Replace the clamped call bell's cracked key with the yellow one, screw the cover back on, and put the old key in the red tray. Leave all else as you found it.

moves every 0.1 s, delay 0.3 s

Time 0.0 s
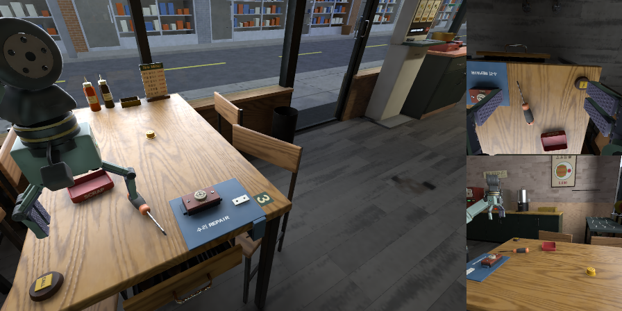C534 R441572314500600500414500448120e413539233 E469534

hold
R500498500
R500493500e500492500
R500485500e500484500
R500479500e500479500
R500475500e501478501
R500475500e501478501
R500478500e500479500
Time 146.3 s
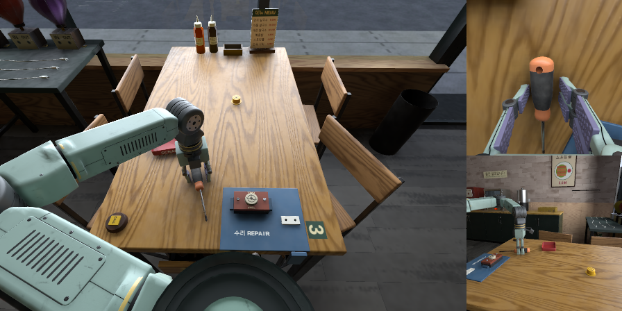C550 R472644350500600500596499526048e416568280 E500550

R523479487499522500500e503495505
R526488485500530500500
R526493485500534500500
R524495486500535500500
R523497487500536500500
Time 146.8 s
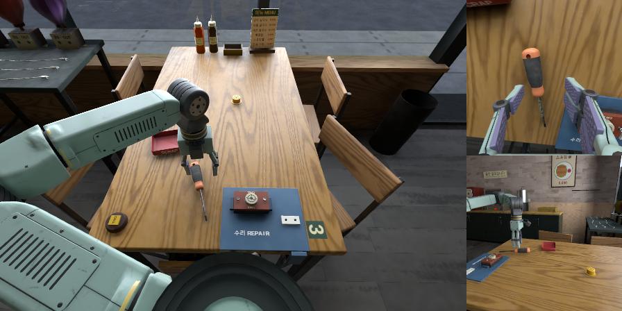C550 R478630347500600500600500508070e417562280 E500550

R522497488500537500500
R521498488499536500500
R522499487499537500500
R523499487500537500500
R524500487500536500500
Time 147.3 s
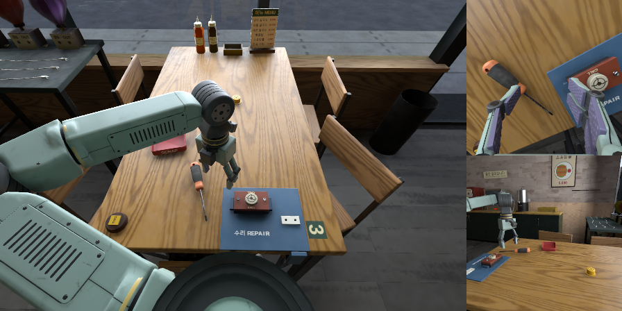C550 R492627339500600501579500438076e420562286 E500550

R525502486500535500500
R527505485500532500500e508511519
R528511484499528500500e511510522
R522517487499519500500e509510518
R513522492500509499500
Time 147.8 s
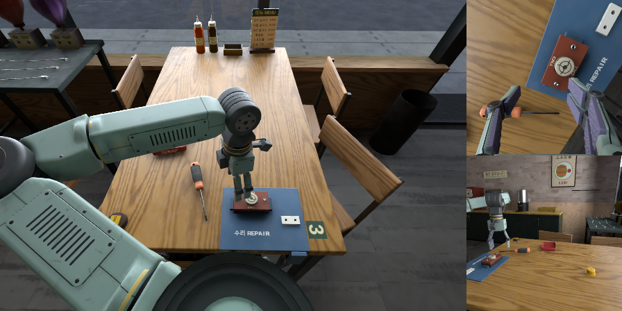C550 R504627332500600500528501404076e423563293 E500550

R504521497500502499500
R501516500
R500509500500500500476
R500503500
hold
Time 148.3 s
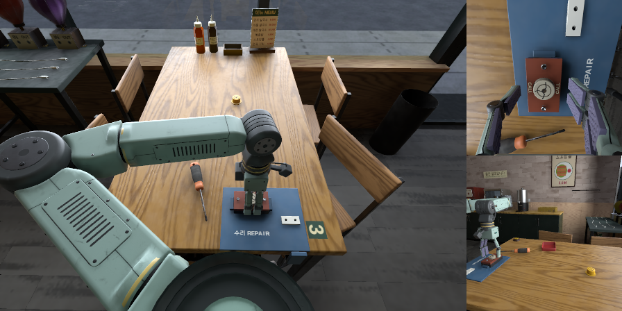C550 R513636327500600500499500400076e427569301 E500550

hold
hold
hold
hold
hold
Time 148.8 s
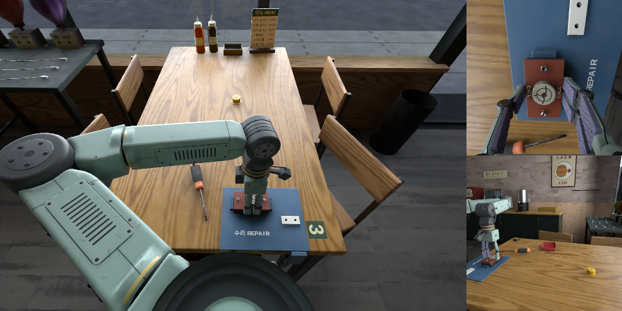C550 R513639327500600500499500400058e427571301 E500550

hold
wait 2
R500498500
R500497500
R500497500
R500497501
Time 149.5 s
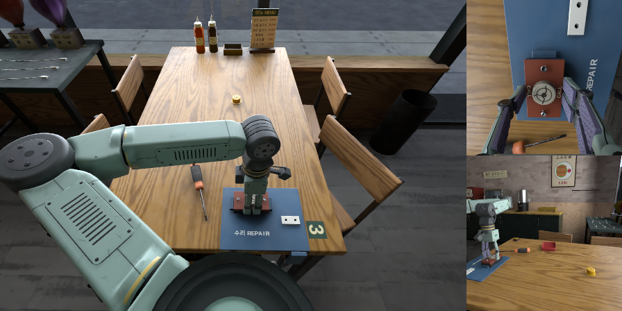C550 R513638327500600500499500400057e427570301 E500550

R500496501
hold
hold
hold
R500490499
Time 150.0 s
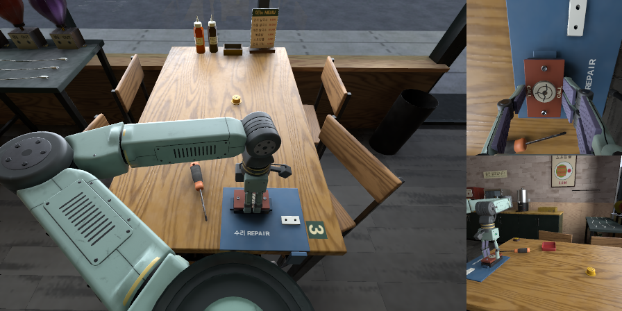C550 R513637327500600500499500400057e427570301 E500550

R500481501
R500477509
R500480520
R501490534
R501502546
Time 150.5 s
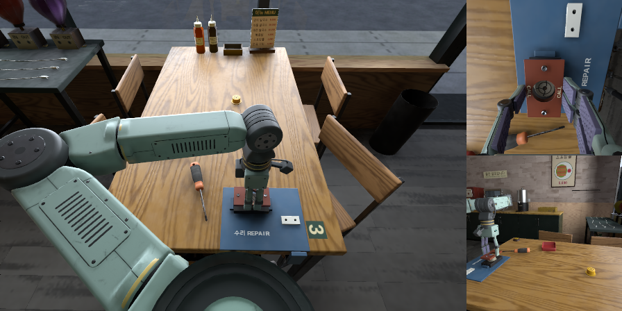C550 R513630329500600500499500400057e427566301 E500550

R501513550
R501519548
R501525539
R500529529
R500524515
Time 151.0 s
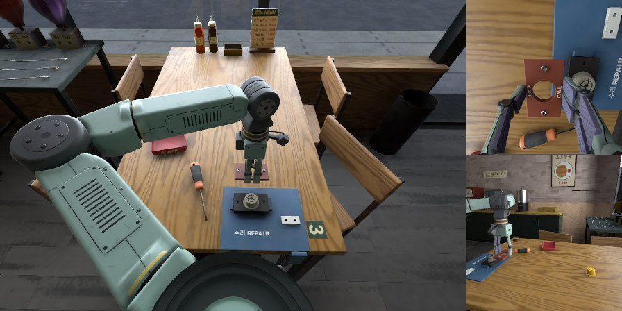C550 R514631349500600499499499400057e432567307 E500550

R500518505
R500511500
R500508499
R500504500
hold
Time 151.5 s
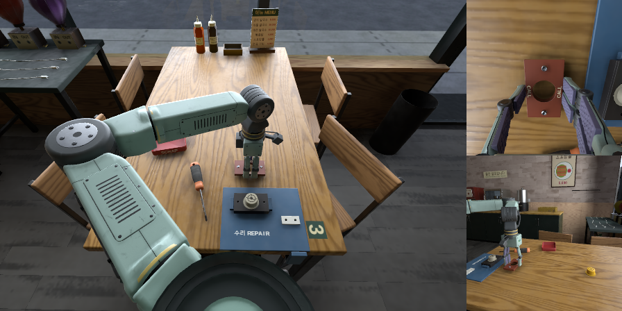C550 R514643359500600500499500400057e437573313 E500550

R500500500
hold
R500500500500500500517
hold
hold
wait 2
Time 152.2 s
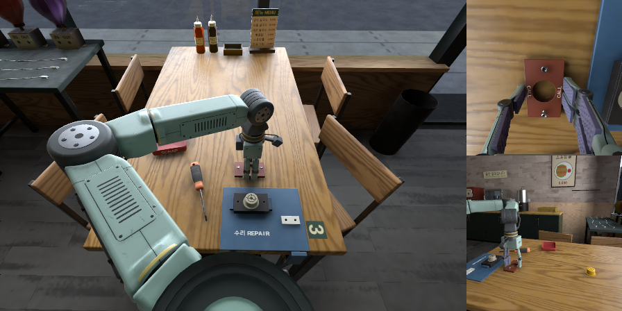C550 R514645359500600500499500400057e437574313 E500550

hold
R500499500500500500480
R500492500
R500484498
R499477489e496492495
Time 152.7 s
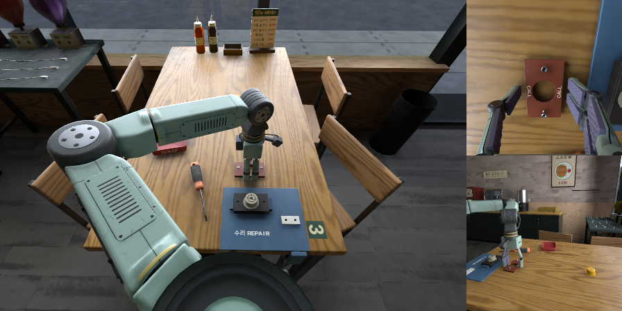C550 R514645359500600500499500400074e437574313 E500550

R499475478
R499477467
R499482458
R499488453
R499493453
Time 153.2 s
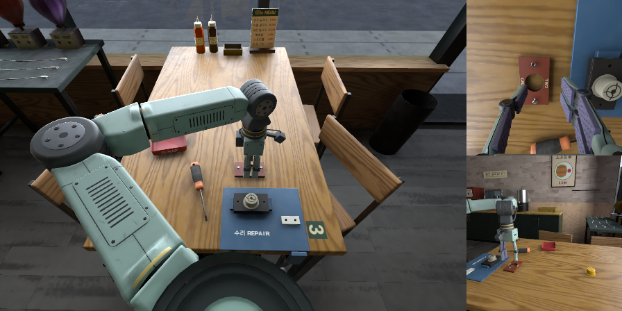C550 R514634353500600501499501400054e435570310 E500550

R500501460
R500509470
R500515482
R500517494
R500515499
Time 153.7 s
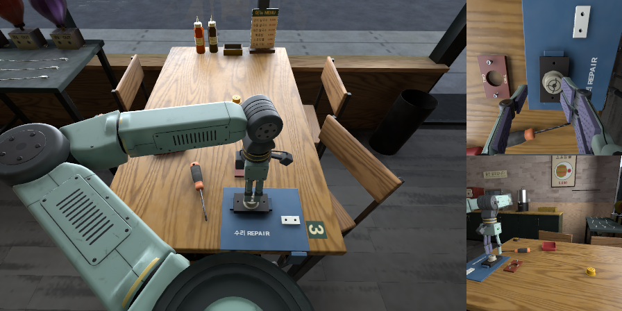C550 R513631330500600501499501400054e428566301 E500550

R500511500
R500506500
hold
hold
R500500500500500500478
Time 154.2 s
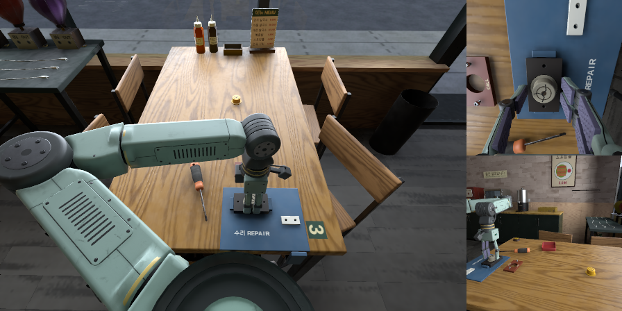C550 R513638327500600500499500400055e427570301 E500550

hold
hold
hold
hold
hold
hold
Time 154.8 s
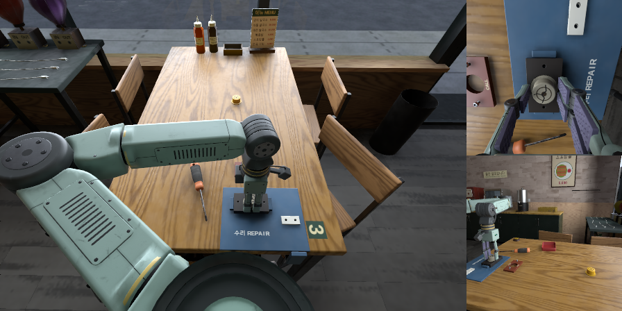C550 R513638327500600500499500400036e427570301 E500550

hold
R500491500
R498482501
R488479505
R475482511
R464487516e482502471
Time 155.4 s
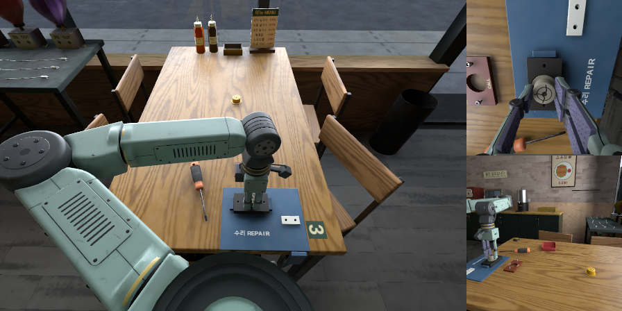C550 R513636327500600500499500400034e427569300 E500550

R457493519e482504468
R454498520e484505469
R452501520e487504471
R453503519
R453504520
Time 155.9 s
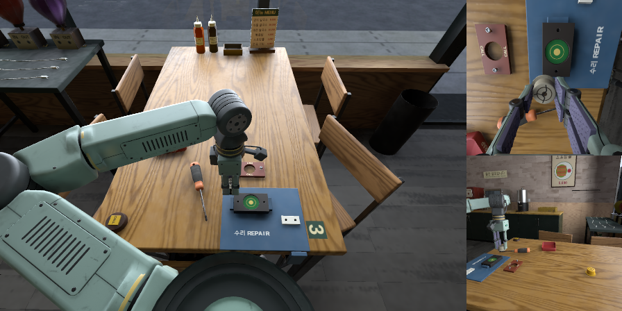C550 R496628334500600500499500400034e420567288 E500550

R453503521
R452503521
R453503520
R454504519
R456503519
